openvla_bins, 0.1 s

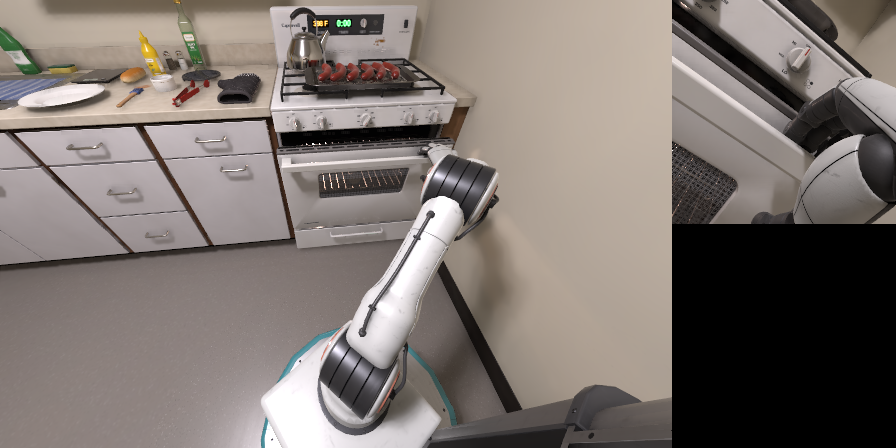R 370 -243 1002, -8 -3 100, -10 -99 -4, 68, tips 22 23 177, 30 115 178, 6 111 178, -18 114 173, -39 117 154. Base. Head -40 46. Camera 1253, 0 -70 -72

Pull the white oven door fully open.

130 141 123 130 126 128 96 128 128 128 128 127 128 128 128 128 128 128 128 128 127 128 128 128 128 128 128
